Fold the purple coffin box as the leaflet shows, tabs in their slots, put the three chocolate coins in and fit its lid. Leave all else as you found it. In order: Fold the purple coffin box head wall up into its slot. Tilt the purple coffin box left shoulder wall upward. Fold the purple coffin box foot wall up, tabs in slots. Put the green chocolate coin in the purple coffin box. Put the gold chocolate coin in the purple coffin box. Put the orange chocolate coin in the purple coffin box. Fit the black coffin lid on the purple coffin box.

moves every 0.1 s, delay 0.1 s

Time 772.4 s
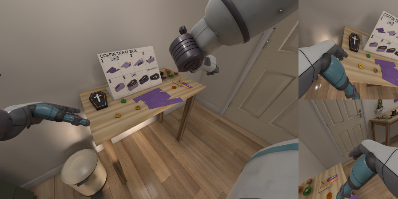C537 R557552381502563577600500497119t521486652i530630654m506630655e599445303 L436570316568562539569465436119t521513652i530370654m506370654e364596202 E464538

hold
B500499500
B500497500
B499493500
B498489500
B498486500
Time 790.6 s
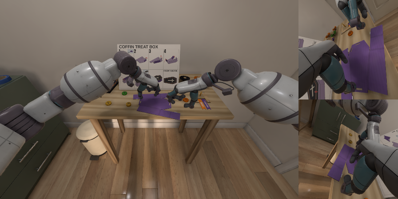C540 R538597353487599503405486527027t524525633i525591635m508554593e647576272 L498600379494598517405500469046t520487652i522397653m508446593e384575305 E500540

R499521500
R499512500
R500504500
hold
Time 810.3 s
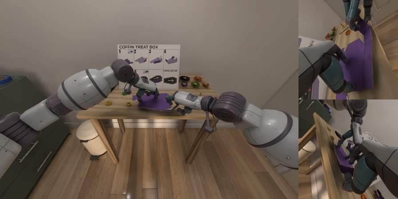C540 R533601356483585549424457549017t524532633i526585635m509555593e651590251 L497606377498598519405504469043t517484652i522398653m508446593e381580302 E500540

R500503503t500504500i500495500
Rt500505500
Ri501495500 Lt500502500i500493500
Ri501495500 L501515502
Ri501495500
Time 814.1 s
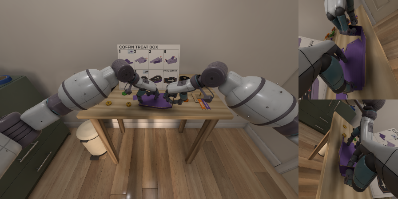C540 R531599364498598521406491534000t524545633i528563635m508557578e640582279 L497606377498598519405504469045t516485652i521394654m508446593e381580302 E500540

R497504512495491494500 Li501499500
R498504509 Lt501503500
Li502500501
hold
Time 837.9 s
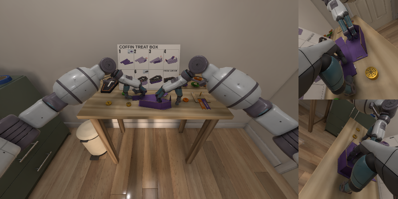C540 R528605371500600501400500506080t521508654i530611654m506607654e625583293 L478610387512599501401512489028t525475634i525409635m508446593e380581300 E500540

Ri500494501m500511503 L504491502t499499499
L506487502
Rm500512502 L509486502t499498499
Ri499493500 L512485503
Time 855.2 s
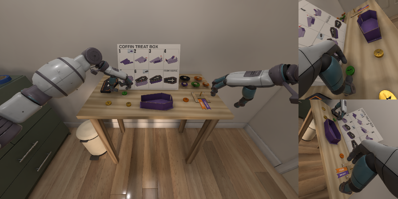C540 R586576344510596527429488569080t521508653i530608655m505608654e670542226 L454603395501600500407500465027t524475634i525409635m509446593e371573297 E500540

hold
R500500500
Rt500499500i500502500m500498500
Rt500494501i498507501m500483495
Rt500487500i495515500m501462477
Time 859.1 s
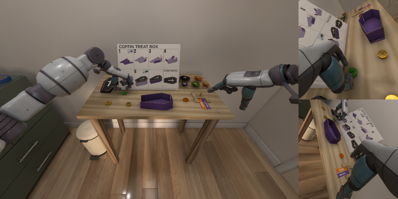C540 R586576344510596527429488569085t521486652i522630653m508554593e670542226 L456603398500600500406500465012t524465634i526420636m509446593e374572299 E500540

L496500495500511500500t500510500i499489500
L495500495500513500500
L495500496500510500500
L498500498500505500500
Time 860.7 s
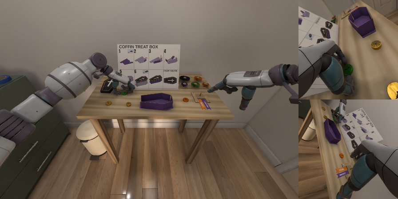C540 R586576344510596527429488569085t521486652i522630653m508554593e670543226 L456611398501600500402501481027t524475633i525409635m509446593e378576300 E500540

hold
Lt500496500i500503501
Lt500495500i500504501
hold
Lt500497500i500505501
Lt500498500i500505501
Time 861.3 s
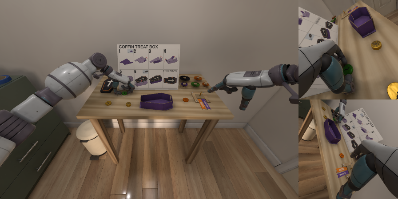C540 R586576344510596527429488569085t521486652i522630653m508554593e670543226 L457611398501600500402501481022t524471634i525412635m509446593e378576300 E500540

Lt500498500
Lt500498500i500505501
L499503500t500497499i501505500
Lt500501499i500501499
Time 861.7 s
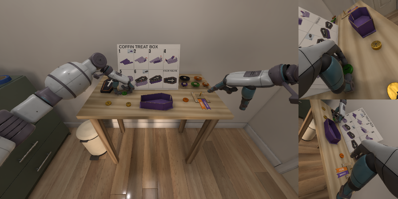C540 R586576344510596527429488569085t521486652i522630653m508554593e670543226 L457611398501600500402501481017t524468634i525416635m509446593e378576300 E500540

Lt500499499i500501499m500500496
hold
Lt500497499i500502500
L499497500t500498500m500500496
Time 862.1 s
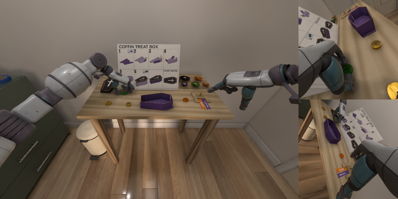C540 R586576344510596527429488569085t521486652i522630653m508554593e670543226 L457611398501600500402501481016t524468633i526417634m509445590e378576300 E500540

L499489500m500500496
L500476499i500503500m500500496e498486505
L501463498m500500497
L505459491500501501500m500500499
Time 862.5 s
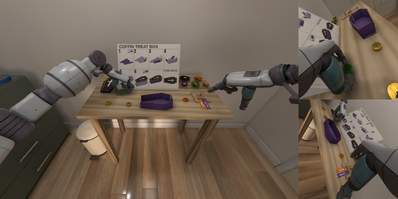C540 R586576344510596527429488569085t521486652i522630653m508554593e670542226 L457607398500600500402500481016t524468633i526417635m509445586e377574301 E500540

L512464479501502500500
L521474469501503500500m500500501
L527483466501503500500
L535490469501503500500e499499500
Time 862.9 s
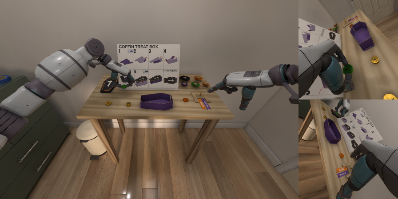C540 R586576344510596527429488569085t521486652i522630653m508554593e670542226 L462592389500600502401500484016t524468633i526418635m509445585e374570300 E500540

L542496476501503500500
L547499482501503500500
L548501485501503500500
L548500485501503500500
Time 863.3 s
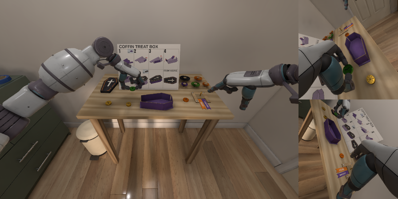C540 R586575344510596527429488569085t521486652i522630653m508554593e670543226 L477589380499600504401500488016t524467633i526418635m509445585e377570302 E500540

L547500485502503500500e522502513
L547501485e522501513
L545501486501502499500e522502512
L538505489501502499500
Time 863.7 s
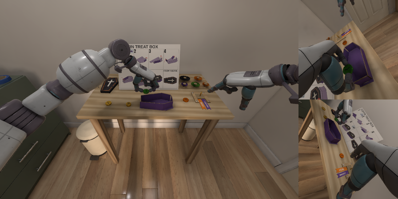C540 R586576344510596527429488569085t521486652i522630653m508554593e670543226 L497590374499600506400499492016t524467633i526418635m509445585e387571308 E500540

L527508492
L516509495
hold
hold
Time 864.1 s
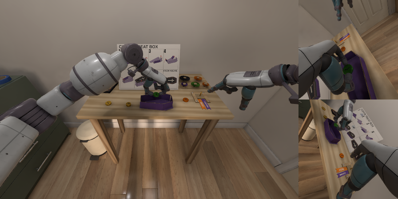C540 R586576344510596527429488569085t521486652i522630653m508554593e670543226 L509592370499600507400500493016t524467633i526418635m509445585e393573311 E500540

hold
L499509500500502500500
L499518500500503500500
L499527500
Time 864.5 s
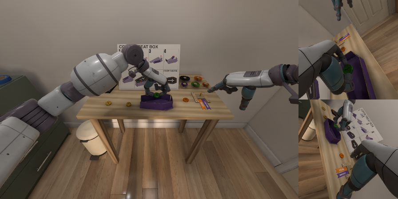C540 R586576344510596527429488569085t521486652i522630653m508554593e670543226 L509594370500600507400500494016t524467633i526418635m509445585e393574311 E500540

L500528501500501500500
L500527500
L500521500
L500515500
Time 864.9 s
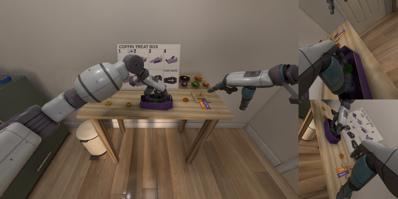C540 R586576344510596527429488569085t521486652i522630653m508554593e670542226 L509605370500600507400500496016t524467633i526418635m509445585e394579309 E500540

L500511500
Le498499499
L500502500
hold
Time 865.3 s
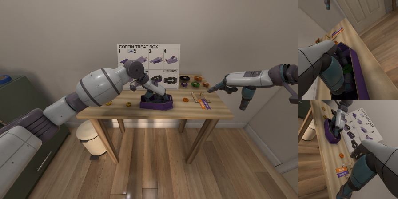C540 R586576344510596527429488569085t521486652i522630653m508554593e670542226 L509610370500600507400500496016t524467633i526418635m509445585e393582308 E500540

hold
Rt500506501i500498500 Lt500499499i500502499
Rt500510501i500495501 Lt500499500i500501500
Rt500512501i500493502 Lt500501500i500499500
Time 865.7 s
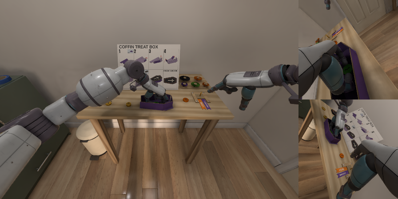C540 R586576344510596527429488569083t521488652i522629653m508554593e670543226 L509610370500600507400500496016t524467633i526418635m509445585e393581308 E500540

Rt500511500i500491501 L500498500
Rt500511500i500489501 L500490500t500501500i500499500
Rt500511500i500489500 L500480500t500502500i500499500
Rt500510499i499490500 L500470500t500504501i499497500
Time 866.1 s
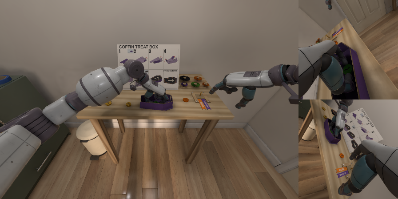C540 R586576344510596527429488569063t521502653i522618655m508554593e670543226 L509609370500600507400500496017t524469634i526416635m509445585e393581308 E500540

Rt501510494i500490500 L498465499t500504500i499497500
Rt502512486i500489494 L491466500500498500500t500501500i500497500m500500503
Rt502511482i501489488 L482474499500496500500m500500505
Rt501505489i502490483 L469486499499495500500m500500506e475491490
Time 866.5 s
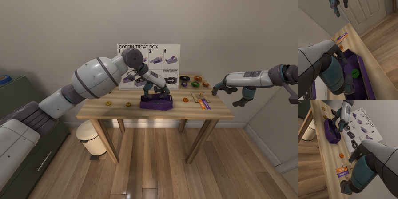C540 R586576344510596527429488569042t523517648i522604654m508554593e670543226 L508595370500600507400500495023t524472634i525413636m509445586e392575310 E500540

R499500501t501504493i503492486 L458494500499493500500
R495502506499501500500i501497492 L452498500498492499500m500500503
R490505512498502501500t500503497i500501501 L451499499498491499500
R483510521496504502500t500505498i500499503m500500498 L450499499498491500500
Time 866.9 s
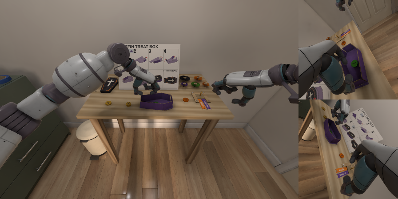C540 R585576345510596526429488569028t524524635i524592636m508554593e670544227 L492591370500600506401501486022t524471634i525413635m509445592e381572304 E500540

R479513528495505502500t500500499i501498499m500500501 L450500500499491500500e466494474
R475514534494506502500t500500502i501496497m500500499 L450499500499492500500e466491473
R474514535494506503500t500498500i500502498m500500501 L450498499498492500500
R472515535494506503500t500501500i500500499 L450498498498491500500
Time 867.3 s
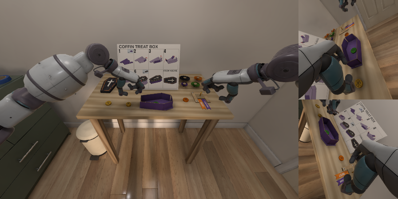C540 R577581355508598519434491575026t524526633i525590636m508554593e664559245 L472591369500600504404501474022t524471634i525413635m509446593e366571293 E500540

R473516535494507502500t500499499 L450500499498491500500
R473518534494507502500 L451502499499491500500
R475521533494506503500t500499500 L452508499499491500500
R480527527494506503500 L459519499499491500500
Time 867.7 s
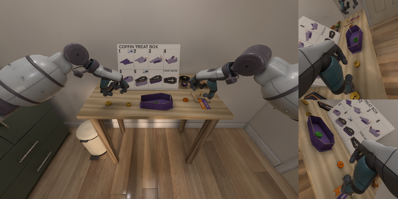C540 R566587369505599509442495581026t524526633i525591635m508554593e652571265 L451590369500600502408500462022t524471634i525413635m509446593e355569281 E500540

R486530520495506503500e484514517 L467527500499492500500e483501475
R492528513497505502500 L478527500499494500500e488502481
R496520508498503502500 L485520500499495500500e492501487
R498511503 L493511499
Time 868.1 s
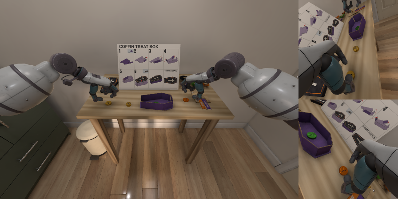C540 R559599378501600501448500586026t524525633i525591635m508554593e645577273 L437599369500600500413500451022t524471634i525413635m509446593e347569270 E500540

R499504501
L500500500
hold
L500501501t500501500i499499500
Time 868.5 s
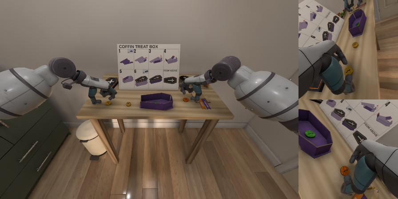C540 R559601379500600500449500586026t524525633i525591635m508554593e644579274 L435602368500600500414500449022t524471634i525413635m509446593e346569269 E500540

L502507506t500504500i499496500
L503513510
L503518511
L502518509
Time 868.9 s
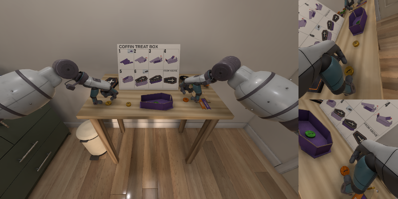C540 R559601379500600500449500586026t524525633i525591635m508554593e644579274 L436606371500600500414500449027t524475634i525409636m509446593e348571270 E500540

L502515505
L500511501
hold
L499504499
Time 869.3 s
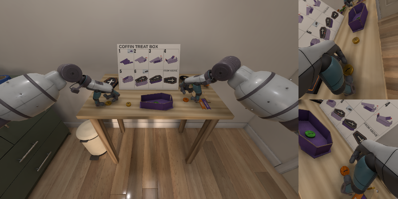C540 R559601379500600500449500586026t524525633i525591635m508554593e644579274 L436611373500600500414500449028t524475634i525409635m509446593e349573271 E500540

hold
hold
Lt500496500i500503501
Lt500494500i500505501
hold
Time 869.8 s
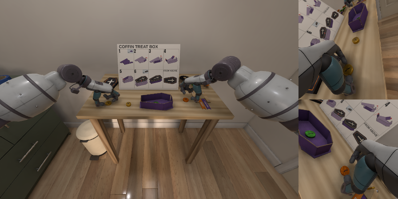C540 R559601379500600500449500586026t524525633i525591635m508554593e644579274 L436611373500600500414501449026t524474634i525409635m509446593e349573271 E500540

Li500505500
Li500505500
Lt500499499
Lt500498500i500504501
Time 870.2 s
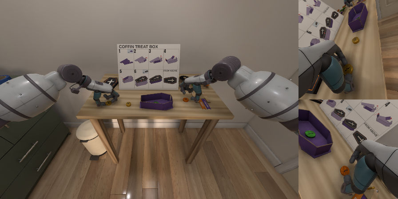C540 R559601379500600500449500586026t524525633i525591635m508554593e644579274 L436611373500600500414500449018t524469634i525415634m509446593e349574271 E500540

Lt500497500i500504501
Lt500501500i500500501
Lt500499499i500501500m500500498
Lm500501496
Lt500497499i500502500
L499499500i500503500m500500496
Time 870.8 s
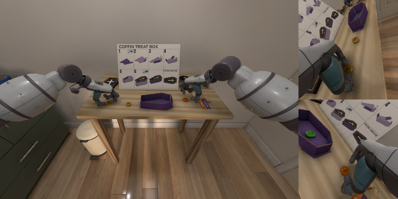C540 R559601379500600500449500586026t524525633i525591635m508554593e644579274 L436611373500600500414500449016t524468633i526417634m509446591e349573271 E500540

L499490500m500500496
L500477500m500500496
L502464499t500497499m500500497
L512461499500502500500i501503499m500499497
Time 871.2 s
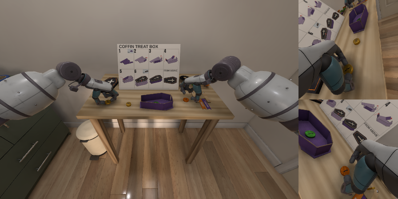C540 R559601378500600500449500586026t524525633i525591635m508554593e644579274 L436607373500600500414500449015t524467633i526418635m509446586e349572271 E500540

L526469498501506500500e510490519
L540481499501508500500
L546490499501509501500
L549495498501510501500
